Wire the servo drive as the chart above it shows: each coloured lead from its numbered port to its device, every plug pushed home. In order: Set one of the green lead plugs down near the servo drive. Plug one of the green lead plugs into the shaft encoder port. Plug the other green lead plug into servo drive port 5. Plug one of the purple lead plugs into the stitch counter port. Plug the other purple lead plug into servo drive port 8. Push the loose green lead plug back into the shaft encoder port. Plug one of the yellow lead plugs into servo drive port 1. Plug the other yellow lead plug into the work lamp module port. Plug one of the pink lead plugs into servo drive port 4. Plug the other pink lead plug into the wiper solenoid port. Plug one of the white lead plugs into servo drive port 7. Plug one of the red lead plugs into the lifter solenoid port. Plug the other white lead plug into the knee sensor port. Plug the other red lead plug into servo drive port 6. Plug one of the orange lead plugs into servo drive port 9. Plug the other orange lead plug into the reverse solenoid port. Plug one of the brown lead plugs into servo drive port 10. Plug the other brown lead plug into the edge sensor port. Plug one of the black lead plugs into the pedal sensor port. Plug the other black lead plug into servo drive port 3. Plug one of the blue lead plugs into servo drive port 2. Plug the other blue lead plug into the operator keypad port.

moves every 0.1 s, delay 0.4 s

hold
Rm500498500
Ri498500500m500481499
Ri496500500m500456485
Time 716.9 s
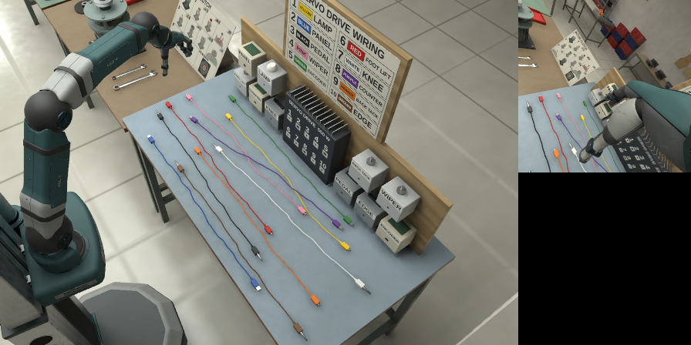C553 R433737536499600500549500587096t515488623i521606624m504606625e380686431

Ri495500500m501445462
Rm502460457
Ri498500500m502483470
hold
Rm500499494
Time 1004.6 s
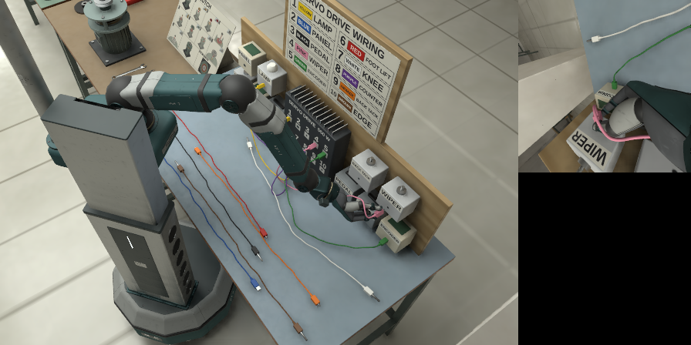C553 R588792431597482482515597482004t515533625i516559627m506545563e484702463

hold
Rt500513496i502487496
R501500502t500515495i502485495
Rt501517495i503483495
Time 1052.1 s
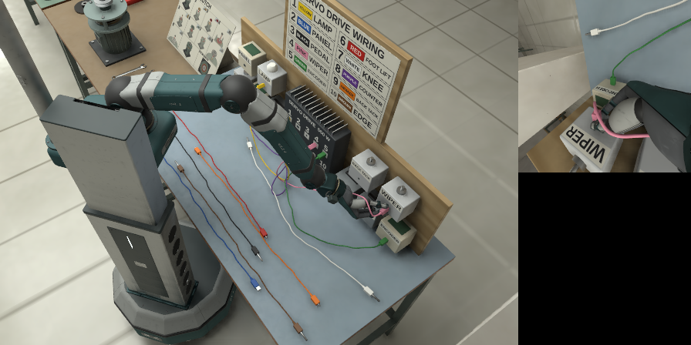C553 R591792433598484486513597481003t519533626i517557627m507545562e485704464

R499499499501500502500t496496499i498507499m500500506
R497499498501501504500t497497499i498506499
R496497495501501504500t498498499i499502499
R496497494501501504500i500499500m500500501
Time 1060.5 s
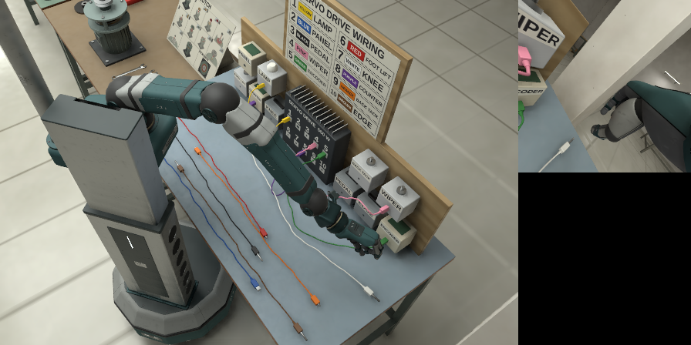C553 R575794395528592473588464468014t515526625i515568625m506544574e476697447

R504536498472479514500
R506537495475482512500
R507532494482487509500
R506524494489492506500
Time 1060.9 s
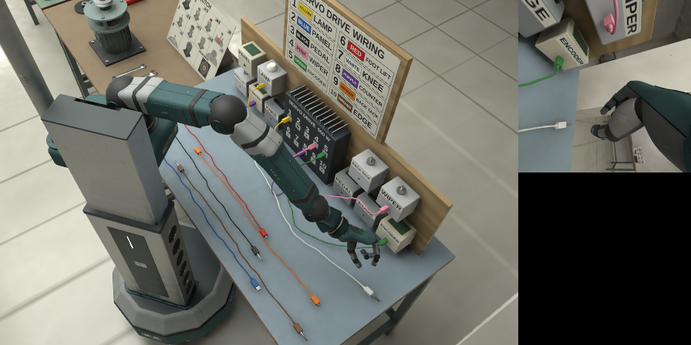C553 R576810394521576438598487518014t515526625i515568625m506544574e480708448

R503513497494496502500
R501504499
hold
hold
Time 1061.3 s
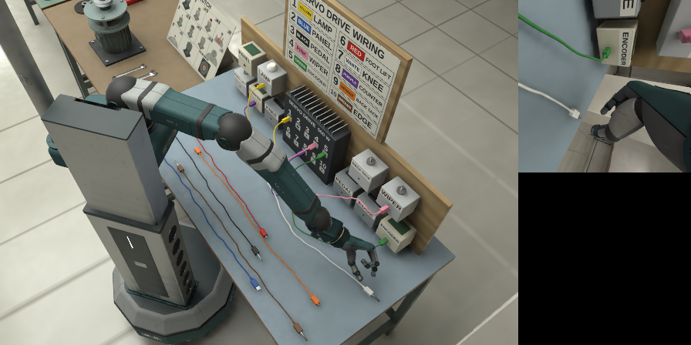C553 R579821391524563426594504535014t515526625i515568625m506544574e482724447

hold
hold
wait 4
R501500501
hold
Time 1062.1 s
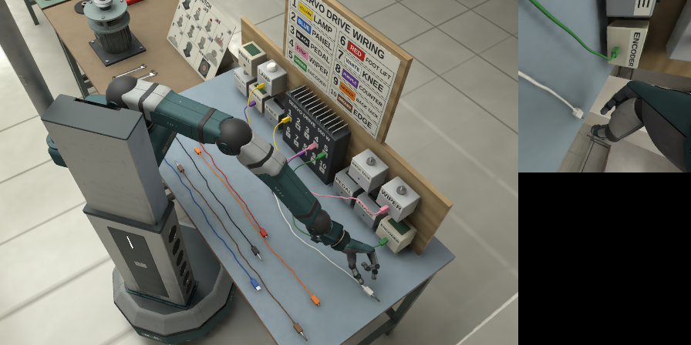C553 R579822391525561425593505535014t515526625i515568625m506544574e482726447

R500500500
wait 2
R501503499
R502507498
R502512496
R503514495500500500500
R503517496
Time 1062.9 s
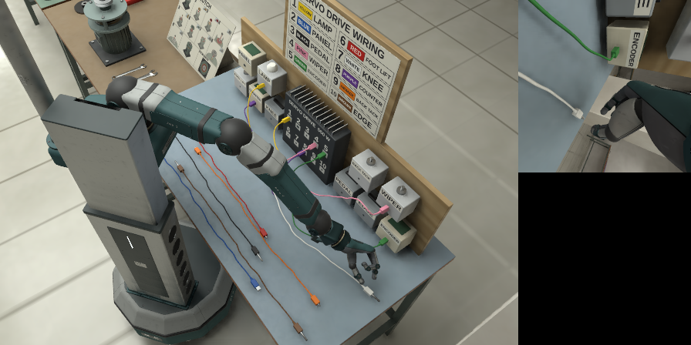C553 R579822391525561425593505536014t515526625i515568625m506544574e482727447

R503518497500500500500
R502516498
R501514499
R500511500
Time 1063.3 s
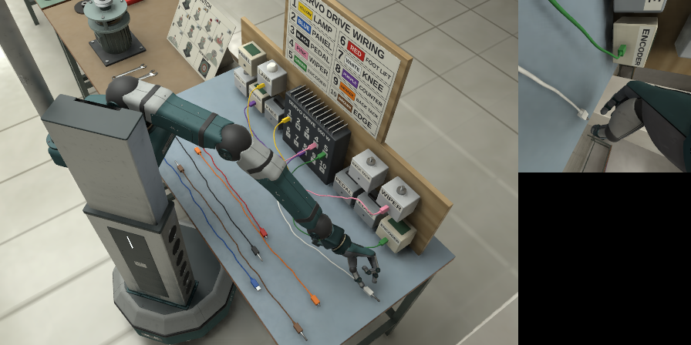C553 R581828389525562425593505535014t515526625i515568625m506544574e481736447

R500508500
hold
hold
hold
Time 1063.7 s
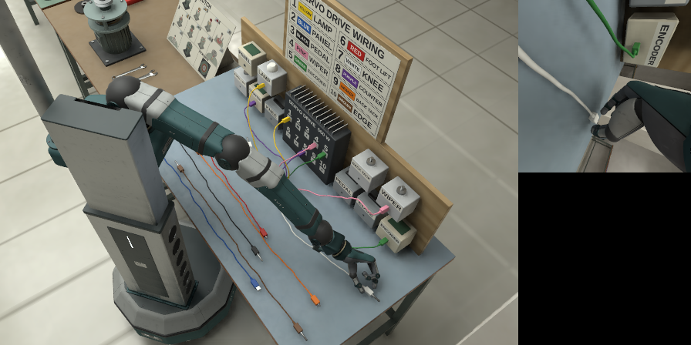C553 R581835388524562425594506535014t515526625i515568625m506544574e480745448

hold
R500500500t500505500i500495500
hold
Rt500505500i500495500
